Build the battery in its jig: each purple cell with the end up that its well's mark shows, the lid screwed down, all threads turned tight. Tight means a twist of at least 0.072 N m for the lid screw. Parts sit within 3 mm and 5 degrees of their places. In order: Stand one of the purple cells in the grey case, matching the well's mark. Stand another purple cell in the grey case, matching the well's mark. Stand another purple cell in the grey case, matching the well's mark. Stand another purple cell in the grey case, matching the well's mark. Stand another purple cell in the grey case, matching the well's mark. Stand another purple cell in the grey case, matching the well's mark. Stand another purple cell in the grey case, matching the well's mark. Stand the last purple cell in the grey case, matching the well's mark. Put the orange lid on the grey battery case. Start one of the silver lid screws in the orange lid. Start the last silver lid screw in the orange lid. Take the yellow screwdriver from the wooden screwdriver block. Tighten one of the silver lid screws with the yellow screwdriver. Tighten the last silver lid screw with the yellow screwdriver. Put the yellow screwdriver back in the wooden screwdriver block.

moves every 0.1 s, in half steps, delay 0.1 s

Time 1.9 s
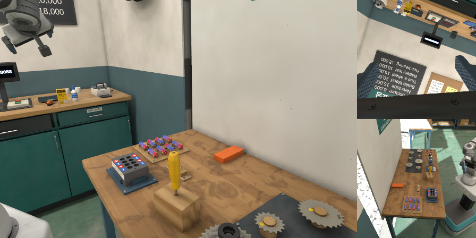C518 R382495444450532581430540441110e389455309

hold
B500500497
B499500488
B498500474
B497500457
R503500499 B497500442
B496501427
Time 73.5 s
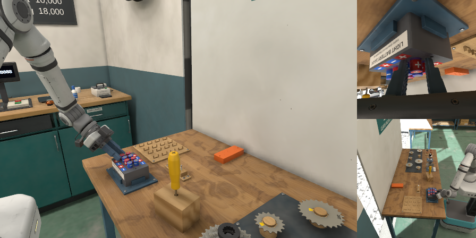C518 R447596435572568487518500598024e402478391

R503456499
R520454506500498500500
R542468515500494500540
R566482526502490501540
R580488530501484503540
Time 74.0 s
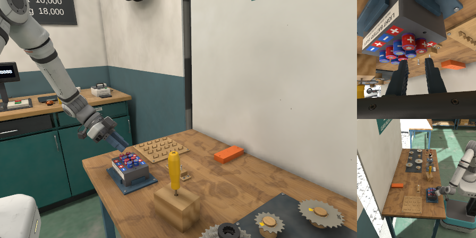C518 R453588437572568489515500599024e404474387

R588494530501480503540
R588498530501478503540
R588500530501478503533
R588500530501478503500
R589502528501478503500
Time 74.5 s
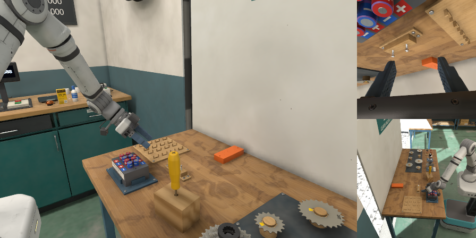C518 R475587445571571501498500600064e416475385

R587504527500478504500
R586504525500478504500
R586504525501478503500
R588506523501478503500
R588508523501478503500
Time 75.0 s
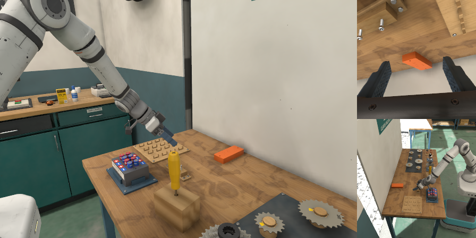C518 R497589451567573514479500598074e428478385

R588508523498478503500
R587508520498478503500
R589508521501478503500
R588510518501478503500
R588512518498478503500
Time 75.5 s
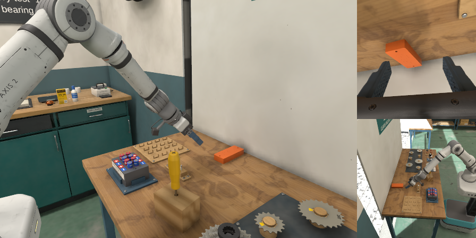C518 R520591457560576526461500592074e442485384

R586514517498480503500
R587516516499478502500
R587518516499478502500
R587522513499480502500
R580528513499482502500
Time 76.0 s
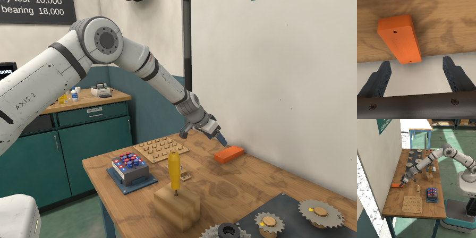C518 R542596461552578535445500583074e456497384

R561534508499486502500
R539534506
R518522502
R504508500
hold
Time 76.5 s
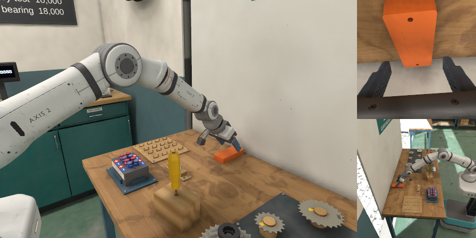C518 R554603463548579538439500579074e466510385

hold
R500508500
R500516500
R498530499
R498536499
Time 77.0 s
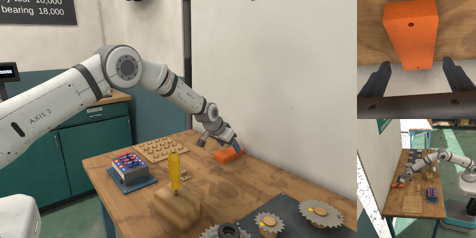C518 R554605463548579538439500579074e466511386

R498534499
R500522500
R500510500
hold
hold
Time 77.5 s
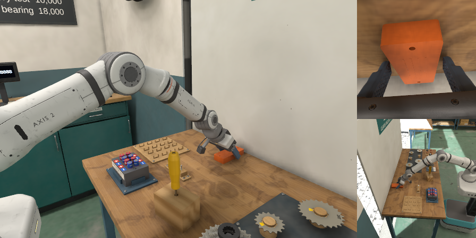C518 R553611463548579538439500579074e467515387

R500498500500500500460
R500500500500500500460
R500500500500500500460
hold
R500498500500500500460
R500498500500500500460
R500498500500500500490
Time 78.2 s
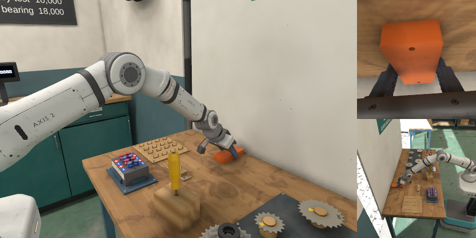C518 R554611463548579538439500579052e467515387

R500500500500500500490
R500500500500500500490
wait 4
R496474500
R492450497505506503500
R479434491519522515500
R465440485532538528500
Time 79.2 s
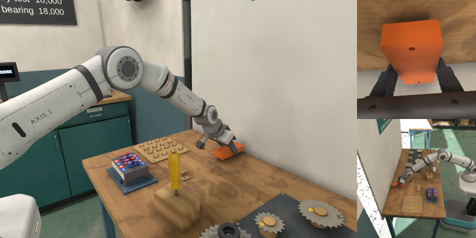C518 R552605463548579538441497581052e466512386

R453446481546556544500
R443452478554568556500
R438460474556576564500
R436466473554576568500
R432470473550576570500
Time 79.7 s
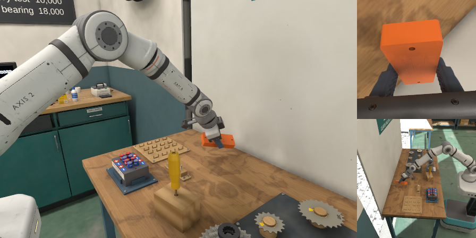C518 R539593457538579548504447584052e461495378

R430474472545576574500
R430476472541576576500
R430480472536576578500
R427482472531576582500
R426482471527576584500
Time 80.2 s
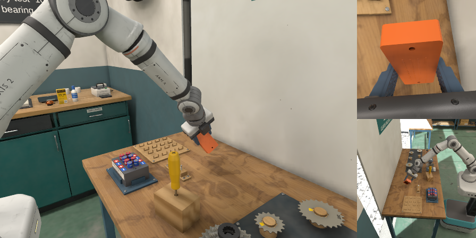C518 R522587450522579557583454532052e454482370

R427484470523576583500
R428486468517576585500
R428490468511576586500
R428490468506576587500
R425492469502576587500
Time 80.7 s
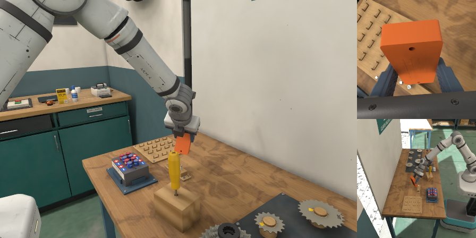C518 R503583442504579561590524464052e448474363

R425494469497578586500
R425496469492578587500
R426496467487576587500
R426498467481576585500
R426500467476578582500
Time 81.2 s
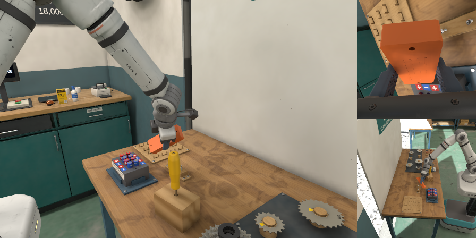C518 R484582434485579560512561422052e443469358

R426504467471578581500
R427508465468576579500
R429514466465572573500
R432522468467562562500
R449530476475544543500
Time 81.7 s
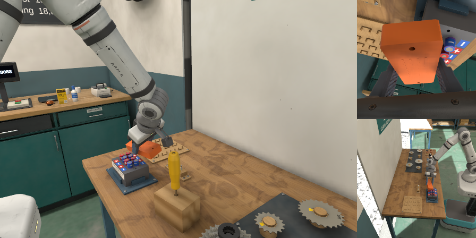C518 R466584425469579553429518431052e439465356

R468534484485526524500
R485524493494510510500
R495510497
R501500498500500500500
hold
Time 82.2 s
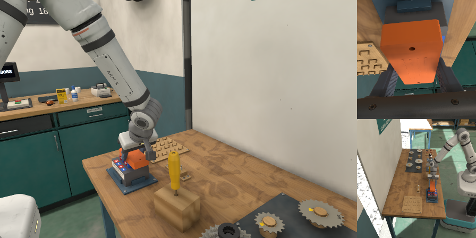C518 R460589422465579551418500443052e439467358

R499498502
R493498507
R486500517
R476500530
R471500538
R474498533
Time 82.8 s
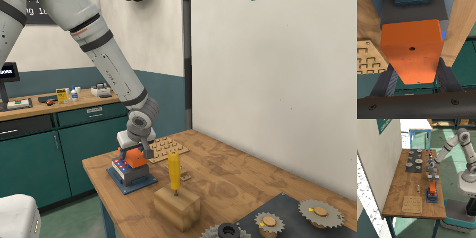C518 R457589426465579551418500443052e438467359

R483500522502502501500
R494506510
R498512503
R498518499
R498522499
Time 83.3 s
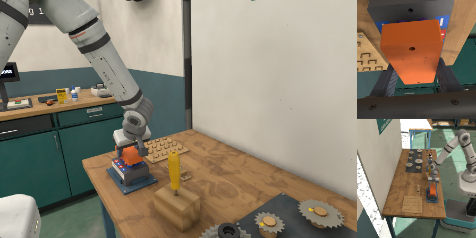C518 R453590431465579551417500444052e437468362

R500522500
R500520500
R500516500
R500510500
R500504500
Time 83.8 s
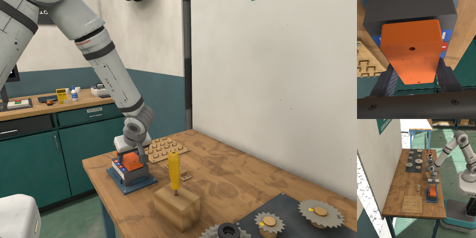C518 R453596431465578551417500444052e440470365

hold
hold
hold
R500500500498500499514
hold
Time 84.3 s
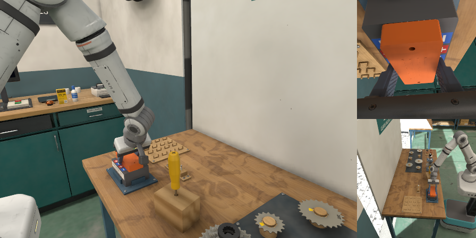C518 R453596431465578551417500444052e440470366

hold
hold
R500496500
R500476500
R504454500500498500500
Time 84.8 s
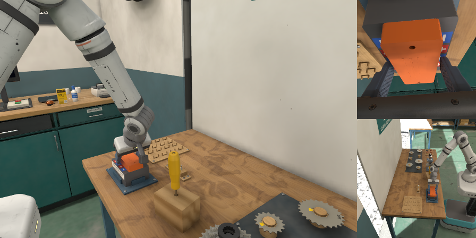C518 R453596431466579551417500444066e440470366

R519448503500490493500
R540460509500478481460
R562480514498454463460
R576494515496432447460
R583506515493416441464
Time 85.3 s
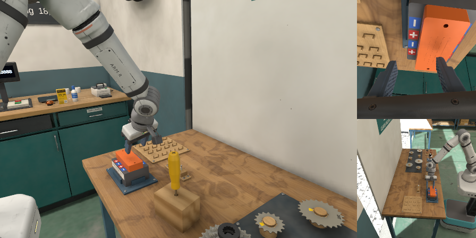C518 R463587433470585543433513427051e437467362

R584512514488406440500
R584518514483400444500
R582522512480398449500
R578530512477402459500
R573536511476414468500
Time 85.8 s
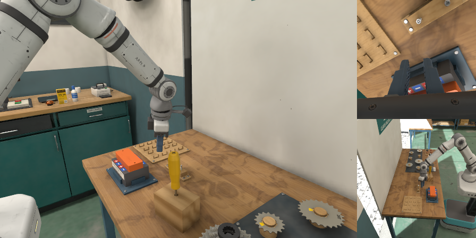C518 R486591437492599511529513405019e442477374

R554544508481440481500
R533544504489466491500
R514528500496486495500
R504510500
hold
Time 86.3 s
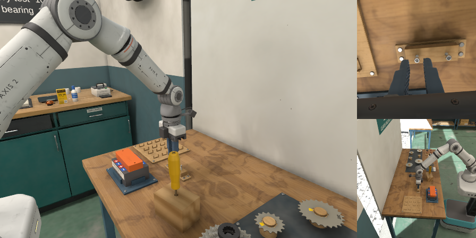C518 R494599438500600500557500418019e447484380

R498500499500500500500
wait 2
R498502499
R499508497
R499516497
R499520497
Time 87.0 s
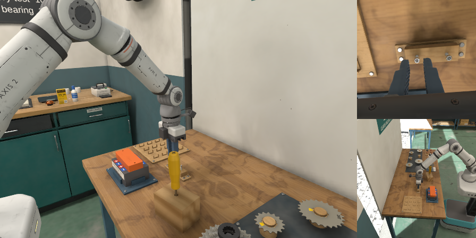C518 R494600438500600500557500418019e447485380

R500518500
R500512500
hold
hold
R500500500500498500480
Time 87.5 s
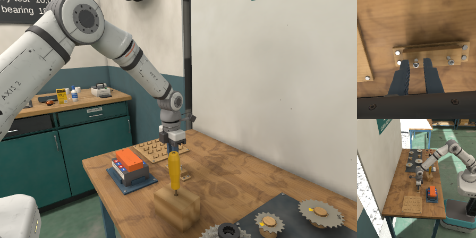C518 R494604437500600500557500418019e448486381

hold
hold
hold
hold
hold
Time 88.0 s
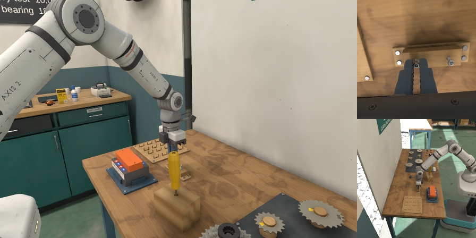C518 R494604437500600500557500418008e448486382

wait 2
R500476500
R498454499
R495444497500488500500
R492450495498472499500
R485456493498442499500
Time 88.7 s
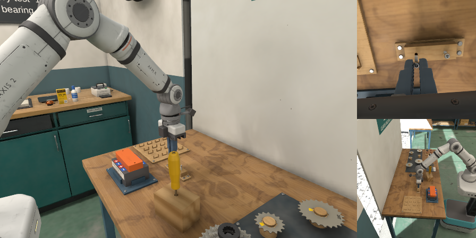C518 R493597437500600500560500420008e446483379

R480460487500416500500
R473464483500396500500
R470470481498388499500
R468474479498386499500
R466476478498386499500
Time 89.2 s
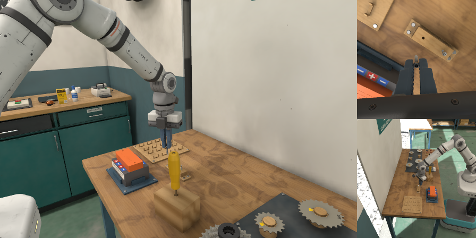C518 R487587433500600500600500490008e439474373

R465478477500384500500
R463482476500384500500
R463484476500384500500
R463484476498384499500
R461486475498384499500
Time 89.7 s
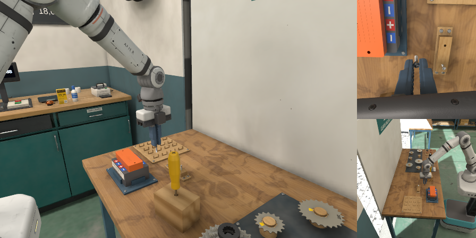C518 R479582428500600500569500573008e433469368

R461490475498386499500
R461492475500386500500
R461496475500386500500
R460500474500392500500
R461504475500406500500
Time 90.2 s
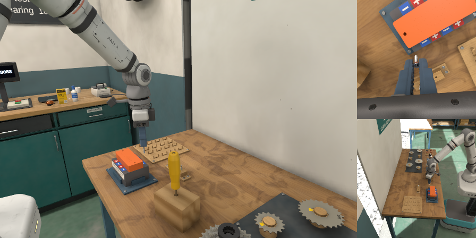C518 R469580422500600500475500597008e427463362

R470514481500434500500
R478520486500462500500
R488516492500484500500
hold
R500500500
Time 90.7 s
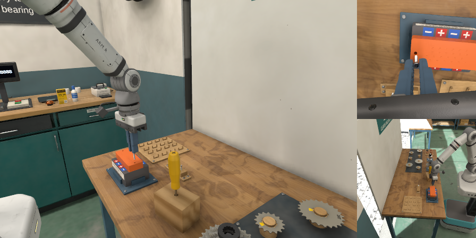C518 R462583417500600500430500571008e424462360

hold
hold
hold
R499504497
R499508497
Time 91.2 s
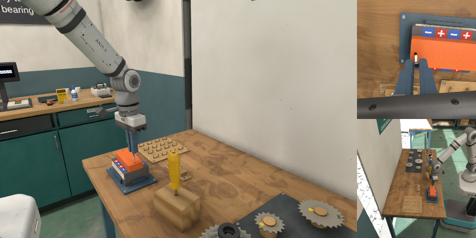C518 R462583417500600500430500572008e424462360

R499516497
R501520498
R501526498
R502526501
R502526501
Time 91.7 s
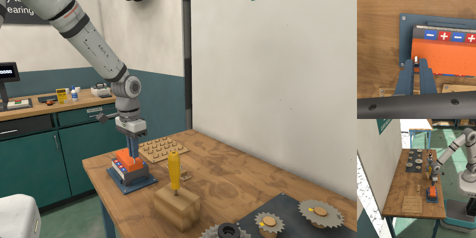C518 R463588417500600500430500572008e425463362

R502524501
R500518500
R500512500500504500500
R502504501500528500500
R502504501500560500500
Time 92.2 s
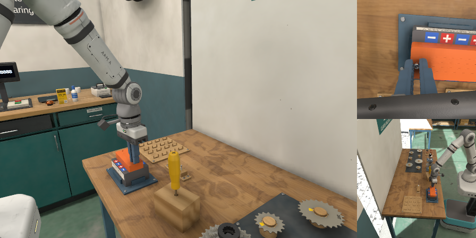C518 R463592417500600500432500573008e427465365

R502504501500590500500
R502504501500608500500
R502504501500616500500
R502504501500618500500
R502504501502618501500
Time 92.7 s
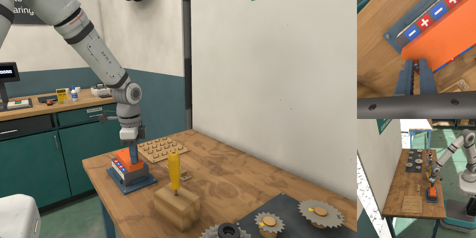C518 R463592417500600500509500600008e427465365

R502504501502618501500
R502504501502618501500
R502504501499618502500
R502504501499618502500
R502504501500618500500
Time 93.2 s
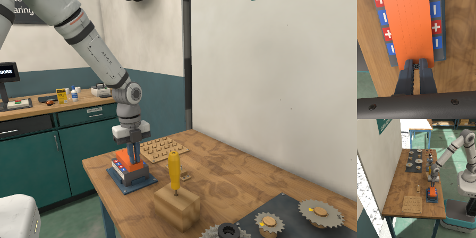C518 R463592417500600500590500544008e427465365

R502504501502620501500
R502504501502620501500
R500504500502618501500
R500504500500618500500
R500504500500618500500
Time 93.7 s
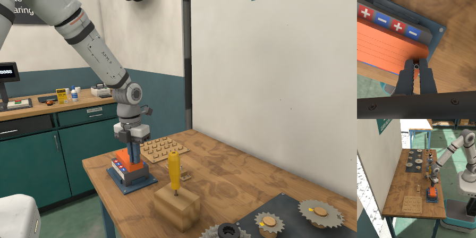C518 R463592417500600500584500446008e427465365

R500504500501618503500
R500504500502618501500
R500504500502620501500
R500504500500618500500
R500504500501618503500
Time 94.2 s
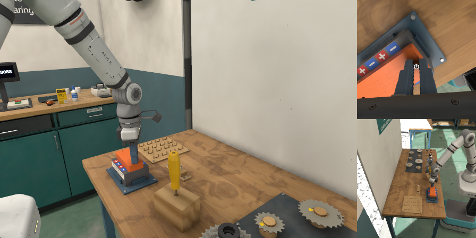C518 R463592417500600500496500400008e427465365

R500504500501618503500
R500504500502620501500
R500504500500618500500
R500504500500618500500
R500504500500618500500
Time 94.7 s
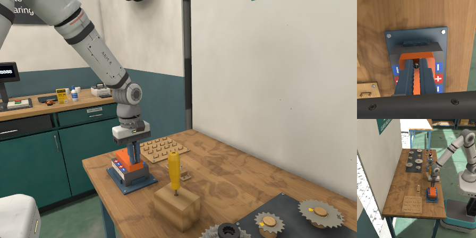C518 R463592417500600500413500451008e427465365

R500504500502616501500
R499504502502604501500
R499504502500584500500
R500504500499550502500
hold
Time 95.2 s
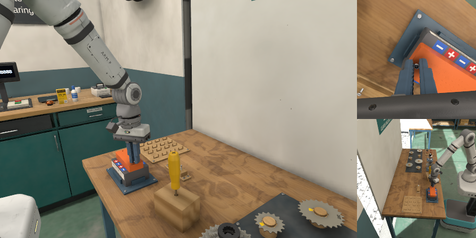C518 R463592417501600500406501535008e427465365

hold
R500504500500500500512
hold
hold
hold
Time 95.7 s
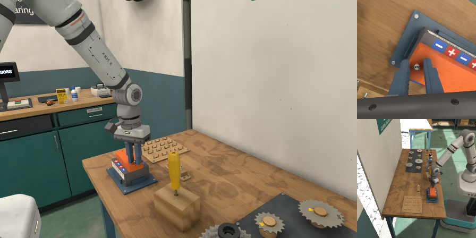C518 R463593417500600500407500538020e428465365

R502496501
R505480503500498500500
R511466505500492500500
R525466506500470500500
R540478509500446500500
R551490514500420500500
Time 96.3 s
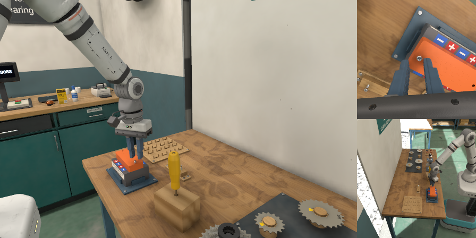C518 R465588418500600500405500530020e427464363

R553498513499402497500
R552502515499392497500
R552504515500390500500
R552506515500390500500
R552508512501390498500
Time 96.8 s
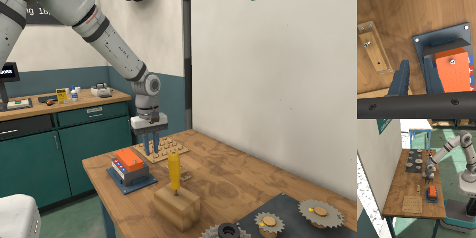C518 R480587422499600500419500441020e435469367

R550510511499390497500
R549514512498390499500
R551518514498390499500
R550520515500392500500
R545524512501398498500
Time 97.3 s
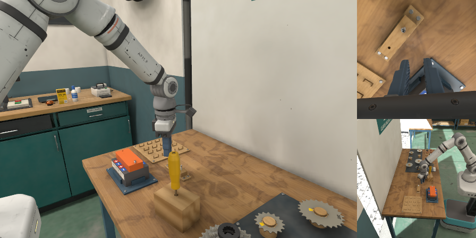C518 R491590425500600500492500400020e442474370

R541530510501410498500
R531534508501436498500
R520534506500464500500
R508524503498486499500
hold
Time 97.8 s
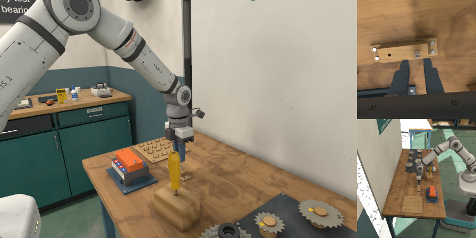C518 R500598427499600500555501417020e449482374

R500500500
hold
hold
R500504500
R498508499
R498516499
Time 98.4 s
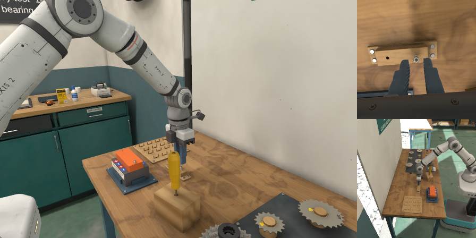C518 R501599427500600500557500418020e450483375

R500522500
R500520500
R500514500
hold
R500502500
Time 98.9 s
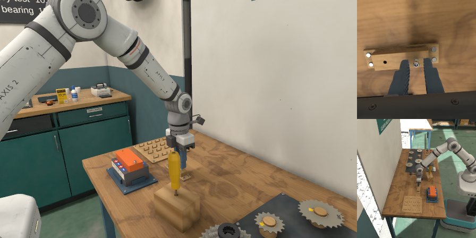C518 R501604427500600500557500418020e451485376

R500500500502500501480
hold
hold
hold
hold
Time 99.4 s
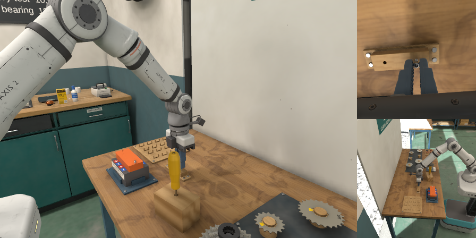C518 R501604427500600500557501418008e451485376

hold
R500476500
R497452501500496500500
R487438501500480500500
R475444505498460499500
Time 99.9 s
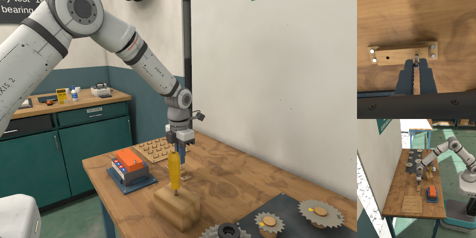C518 R501598427500600500558501419008e450483375

R463454510498430499500
R454460513500404500500
R447466511500388500500
R445470512500382500500
R442476513498380499500
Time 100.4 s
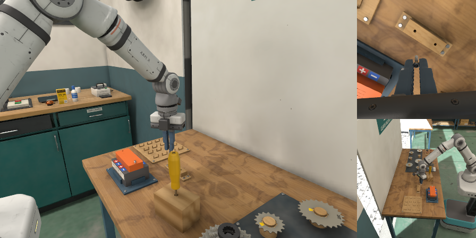C518 R490587430500600500598500480008e442475372

R443478515498380499500
R441482514500380500500
R440482516500382500500
R438486515500382500500
R440488516500380500500
